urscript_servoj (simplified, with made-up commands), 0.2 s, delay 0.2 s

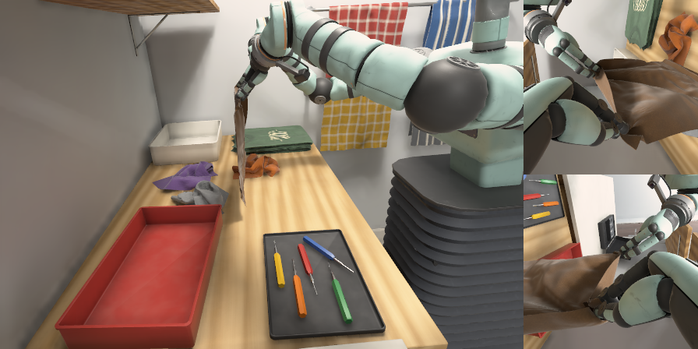R joints 72 39 -9 85 111 -101 -34, 624 -142 1127, 60 18 -78, -12 98 14, 0, tips 12 33 105, 18 41 105, 4 40 105. L joints 96 46 -55 83 108 -63 -30, 627 11 1128, 61 -11 -79, 6 99 -9, 0, tips 11 -43 103, 19 -39 104, 6 -43 105. Torso joints 210. Base. Camera 619 715 1258, -4 -90 -43, -100 6 -5
right: servoj([1.2562, 0.6847, -0.1492, 1.4787, 1.9367, -1.7664, -0.6001])
right: rq_move(255)
right: set_thumb([0.012, 0.033, 0.105])
right: set_index([0.018, 0.041, 0.105])
right: set_middle([0.004, 0.040, 0.105])
left: servoj([1.6787, 0.8069, -0.9569, 1.4455, 1.8881, -1.1013, -0.5156])
left: rq_move(255)
left: set_thumb([0.011, -0.043, 0.103])
left: set_index([0.019, -0.039, 0.104])
left: set_middle([0.006, -0.043, 0.105])
set_torso([0.210])
set_base([0.000, 0.000, 0.0000])

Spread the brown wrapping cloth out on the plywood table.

right: set_thumb([0.016, 0.062, 0.090])
right: set_index([0.015, 0.023, 0.096])
right: set_middle([0.005, 0.030, 0.100])
left: set_thumb([0.016, -0.064, 0.091])
left: set_index([0.015, -0.023, 0.095])
left: set_middle([0.004, -0.033, 0.100])
set_base([0.000, 0.000, 0.0001])
